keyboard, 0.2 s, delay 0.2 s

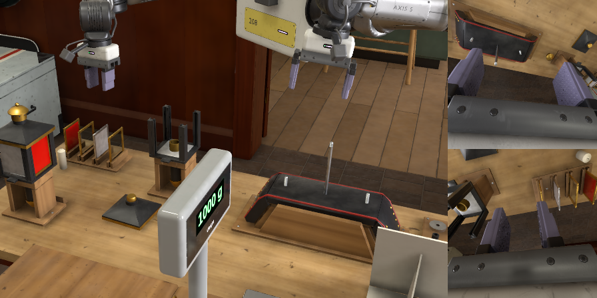R -308 579 1399, 0 100 -8, -91 4 42, 38. L 199 439 1070, -12 99 -8, -98 -10 19, 94. Base. Camera 1681, 1 48 88, 100 -2 0

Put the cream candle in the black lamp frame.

R> a28 f37 w14 i1 q1
